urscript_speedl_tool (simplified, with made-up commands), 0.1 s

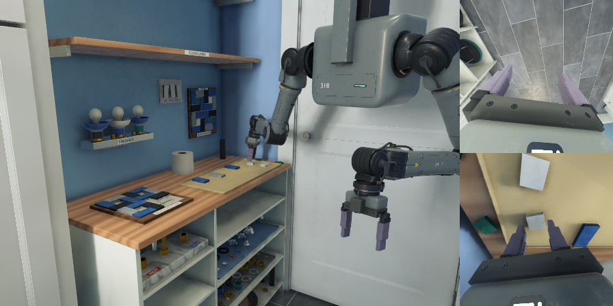R 119 421 1839, -14 99 6, -35 0 -94, 45. L 352 410 818, -4 99 -9, 57 -5 -82, 94. Base. Camera 465, 0 21 98, 100 0 0

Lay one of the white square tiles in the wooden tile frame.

right: speedl(in_tool([0.007, 0.005, 0.047, -0.01, 0.00, -0.04]), a=5)
right: rq_move(133)
left: speedl(in_tool([0.000, 0.000, 0.000, 0.00, 0.00, 0.00]), a=5)
left: rq_move(0)
set_base([0.000, 0.000, 0.00])
